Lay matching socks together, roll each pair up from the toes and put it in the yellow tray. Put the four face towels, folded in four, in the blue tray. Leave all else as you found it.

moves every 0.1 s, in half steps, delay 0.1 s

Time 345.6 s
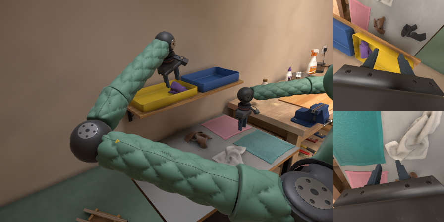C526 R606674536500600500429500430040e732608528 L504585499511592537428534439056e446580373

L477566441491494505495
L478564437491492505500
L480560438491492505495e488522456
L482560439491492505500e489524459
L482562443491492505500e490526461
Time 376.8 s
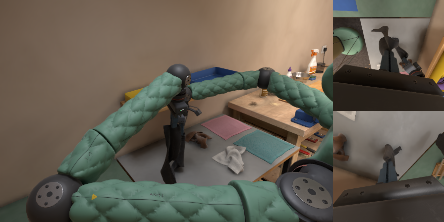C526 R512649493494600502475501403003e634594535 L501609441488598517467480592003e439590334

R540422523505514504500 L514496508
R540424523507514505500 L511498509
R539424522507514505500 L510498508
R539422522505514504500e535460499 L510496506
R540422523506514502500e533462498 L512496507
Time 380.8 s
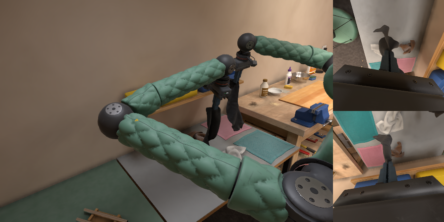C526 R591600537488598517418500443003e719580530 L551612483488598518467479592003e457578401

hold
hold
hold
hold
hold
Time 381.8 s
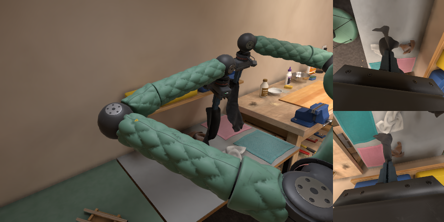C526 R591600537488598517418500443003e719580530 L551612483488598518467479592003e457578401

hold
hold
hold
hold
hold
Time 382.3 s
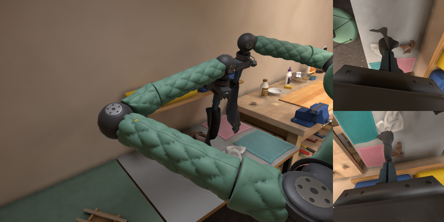C526 R591600537488598517418500443003e719580530 L551612483488598518467479592003e457578401

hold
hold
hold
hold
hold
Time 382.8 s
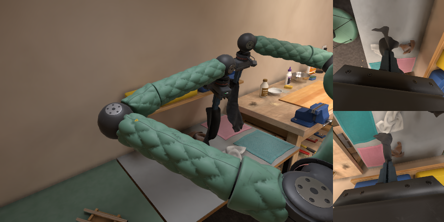C526 R591600537488598517418500443003e719580530 L551612483488598518467479592003e457578401

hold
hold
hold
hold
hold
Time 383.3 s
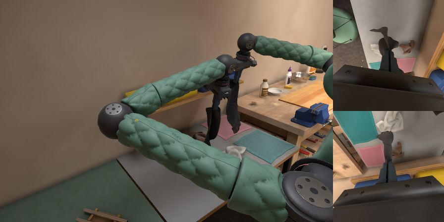C526 R591600537488598517418500443003e719580530 L551612483488598518467479592003e457578401

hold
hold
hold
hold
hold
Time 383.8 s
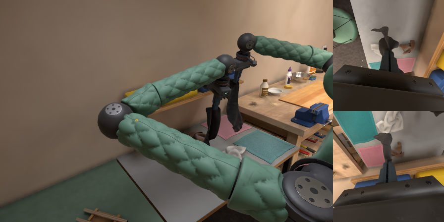C526 R591600537488598517418500443003e719580530 L551612483488598518467479592003e457578401

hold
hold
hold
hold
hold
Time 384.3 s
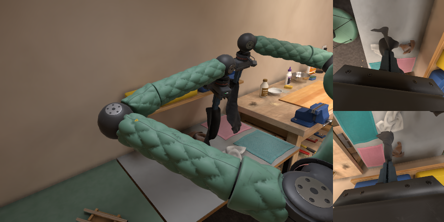C526 R591600537488598517418500443003e719580530 L551612483488598518467479592003e457578401

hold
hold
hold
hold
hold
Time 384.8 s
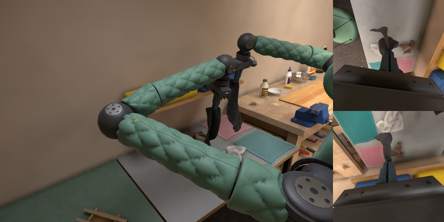C526 R591600537488598517418500443003e719580530 L551612483488598518467479592003e457578401

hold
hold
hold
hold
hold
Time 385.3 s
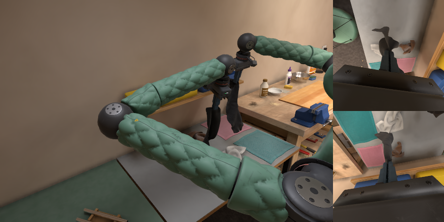C526 R591600537488598517418500443003e719580530 L551612483488598518467479592003e457578401

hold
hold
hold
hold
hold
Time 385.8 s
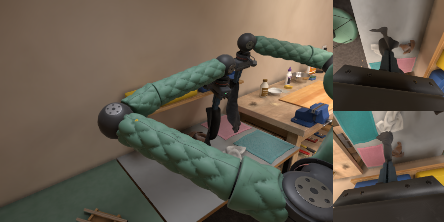C526 R591600537488598517418500443003e719580530 L551612483488598518467479592003e457578401

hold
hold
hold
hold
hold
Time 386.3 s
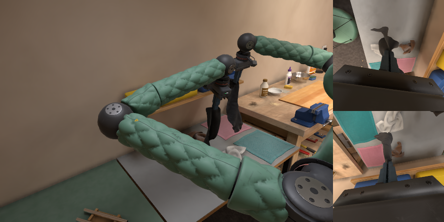C526 R591600537488598517418500443003e719580530 L551612483488598518467479592003e457578401

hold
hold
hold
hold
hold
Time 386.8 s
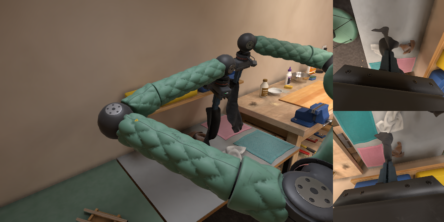C526 R591600537488598517418500443003e719580530 L551612483488598518467479592003e457578401

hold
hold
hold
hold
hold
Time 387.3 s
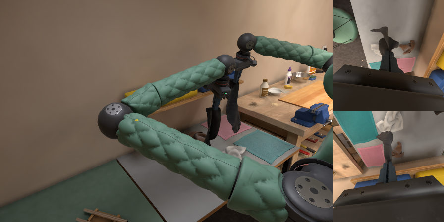C526 R591600537488598517418500443003e719580530 L551612483488598518467479592003e457578401

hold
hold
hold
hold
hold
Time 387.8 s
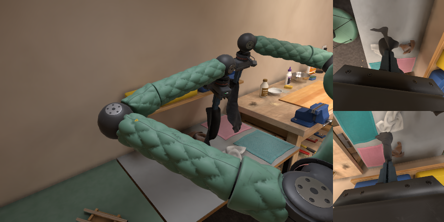C526 R591600537488598517418500443003e719580530 L551612483488598518467479592003e457578401

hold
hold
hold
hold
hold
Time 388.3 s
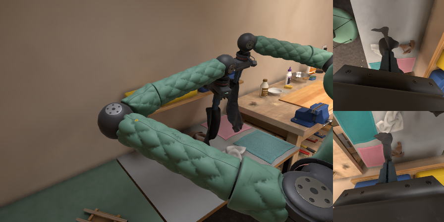C526 R591600537488598517418500443003e719580530 L551612483488598518467479592003e457578401

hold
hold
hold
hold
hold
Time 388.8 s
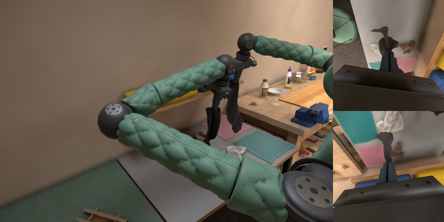C526 R591600537488598517418500443003e719580530 L551612483488598518467479592003e457578401

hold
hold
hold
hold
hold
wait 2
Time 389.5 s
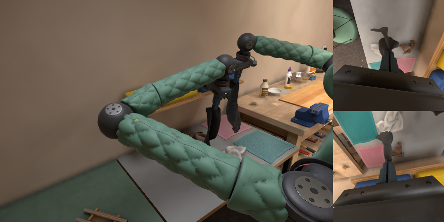C526 R591600537488598517418500443003e719580530 L551612483488598518467479592003e457578401

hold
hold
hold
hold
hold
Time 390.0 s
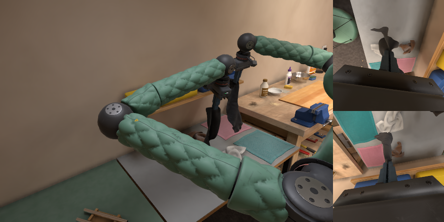C526 R591600537488598517418500443003e719580530 L551612483488598518467479592003e457578401

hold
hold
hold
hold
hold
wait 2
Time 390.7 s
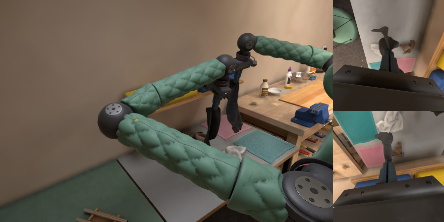C526 R591600537488598517418500443003e719580530 L551612483488598518467479592003e457578401

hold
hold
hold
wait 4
L514518508496500498500
L527538518495500496500
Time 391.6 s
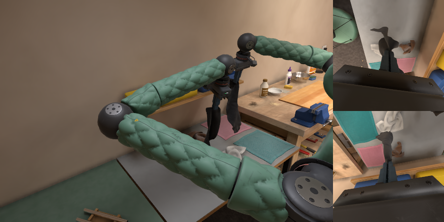C526 R591600537488598517418500443003e719580530 L551612483488598518467479592003e457578401

L535550525493500495500
L533550524493500495500
L534548522495500496500
L532550522495500496500
L524554516493500495500
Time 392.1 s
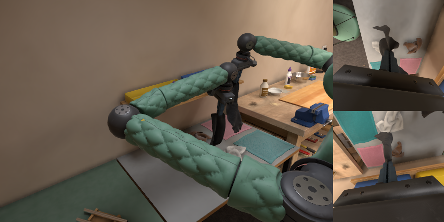C526 R591600537488598517418500443003e719580530 L560625490492599512466486593003e462585411

L513558510494500493500e507542520
L509562506494502493500
L503558503493502495500
L489550491493500495500
L474534479495498496500
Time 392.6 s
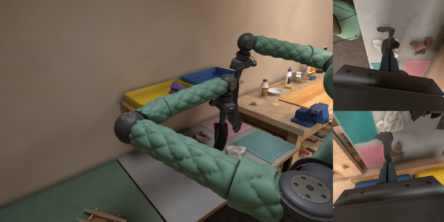C526 R591600537488598517418500443003e718580530 L564641493496600506467494594003e464595417

L465528470497500497500
L465528469496500498500
L466528471494500498500
L466528473
L465530470497500497500
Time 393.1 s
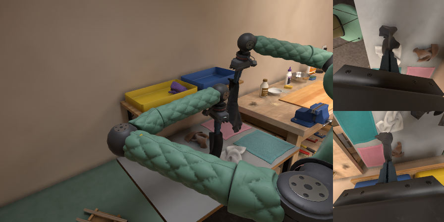C526 R591600536488598517418500443003e719580530 L555650487499600501466498594003e458602408

L460534466498498499500e476524458
Re492502503 L457538463500498500500e475522451
L457536463500498500500
L459534464500498500500
L458536466500498500500
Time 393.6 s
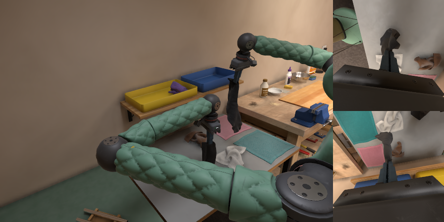C526 R591599537488598517418500443003e719580530 L545659479500600500465500594003e451607396

L460534466500498500500
L458536466
L460534466500496500500
L463534468
L465532469500498500500
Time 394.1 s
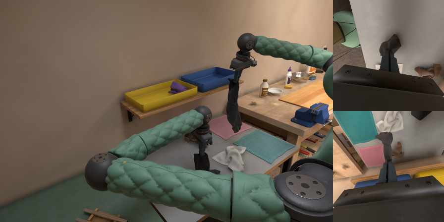C526 R591600537488598517418500443003e719580530 L534670471500600500462500593003e445614382

L463532468500498500500e488512456
L462532467500496500500
L463532470
L463534470500498500500
L463534468500498500500
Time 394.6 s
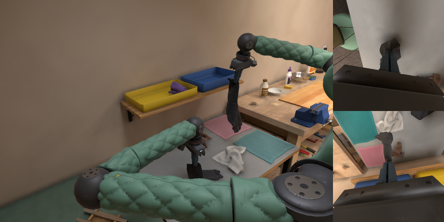C526 R591600537488598517418500443003e719580530 L524679463500600501460500592003e441617368

L463532468500496500500
L463532468
L463530470500496500500
L463532470500496500500
L463532468499496502500
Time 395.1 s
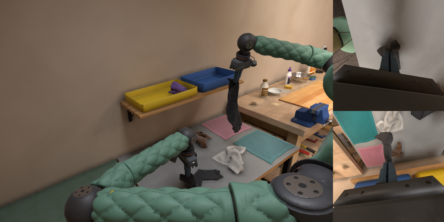C526 R591600537488598517418500443003e719580530 L514688456501600501458500591003e439621355

L463530468499494502500e497508460
L463530468500494500500e498504458
L465530470500496500500
L465530469500496500500
L463530468500494500500
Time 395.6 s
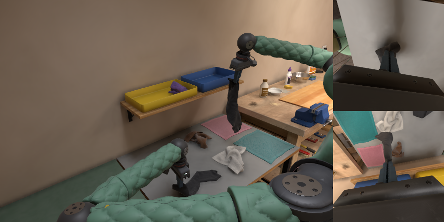C526 R591600536488598517418500443003e719580530 L504697448500600500454500589003e438623342

L465528469500492500500
L469528470500492500500
L471528471500490500500
L472524473500492500500
L483514482500494500500
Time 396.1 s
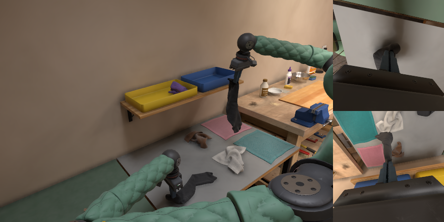C526 R591600536488598517418500443003e719580530 L495706440500600500448500585003e438625330

hold
L503496499
hold
hold
L496510494500496500500
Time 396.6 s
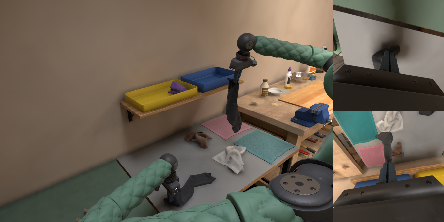C526 R591600537488598517418500443003e719580530 L493708438500600500445500584003e439626327

L490520492500494500510
L492516493500496500508
hold
hold
hold
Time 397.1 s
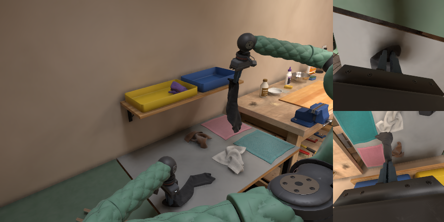C526 R591600536488598517418500443003e719580530 L492711437500600500443500582011e439627326

hold
hold
hold
hold
hold
hold
hold
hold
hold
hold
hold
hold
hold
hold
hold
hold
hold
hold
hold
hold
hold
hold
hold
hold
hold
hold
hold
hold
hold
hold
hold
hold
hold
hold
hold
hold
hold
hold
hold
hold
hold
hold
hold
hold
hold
L501498498500498500510
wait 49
L501498498502500501510
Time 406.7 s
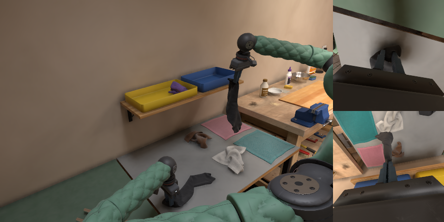C526 R591600536488598517418500443003e719580530 L492711437500600500442500582021e439627326

hold
hold
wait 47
L501492498500500500510
L503470499500492500500
L504448500500482500520e498482510
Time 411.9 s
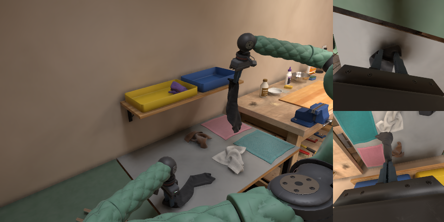C526 R591600536488598517418500443003e719580530 L491711437500600501442500582031e439627325

L504436502500476500500e497478507
L506438502500476500504e497482507
L513458505497472501500e497494523
L520476510496468500504e498500538
L523488513496466500500
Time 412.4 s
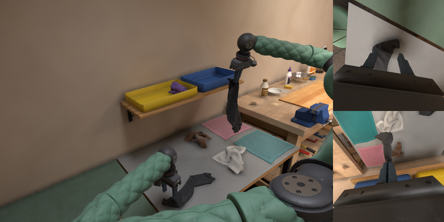C526 R591600536488598517418500443003e719580530 L493697438500600500427500568055e438622326

L524490514496466500504
L524490514496466500500
L524488514496466500504
L525486512496466500500
L525488512497468501504
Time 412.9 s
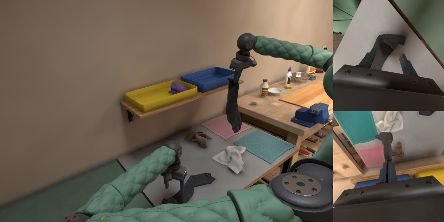C526 R591600537488598517418500443003e719580530 L499695442500600496409502542067e438623335

L524488514497468501500
L524488514496466500504e501502541
L524488514496466500500e501500541
L524488514496466500504e501502539
L524488514496466500500
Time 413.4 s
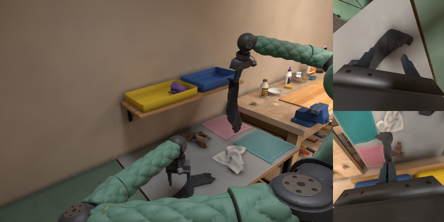C526 R591600537488598517418500443003e719580530 L505692446501600493401502512075e438624343

L524488514497466501504
L525488512498466499500
L525488512496466498504
L523488513496466500500
L524488514496466500504
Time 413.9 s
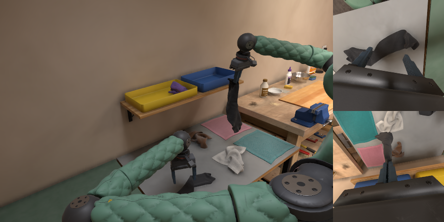C526 R591600537488598517418500443003e719580530 L511690450504599490402502481087e439625351

L524488514497468501500
L523488512497470501500e504500532
L515492506498480499500e504498523
hold
hold
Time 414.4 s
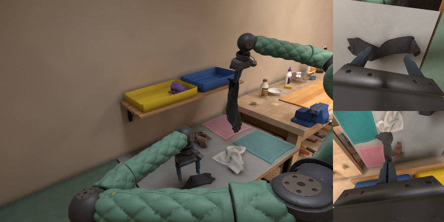C526 R591600537488598517418500443003e719580530 L517687454506599488411500455091e440625358

hold
L501498498
L501498498
hold
L499498497
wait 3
L500506496501514503494
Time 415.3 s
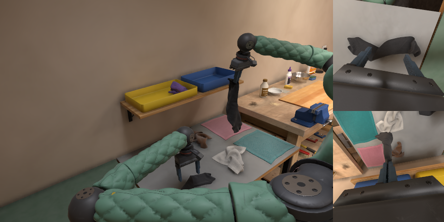C526 R591600537488598517418500443003e719580530 L517687454507599488411501455091e440625358

L499514491504530506489
L498516488506536507500
L498514488505534504494
L498516488505536504500
L497516490507536505494
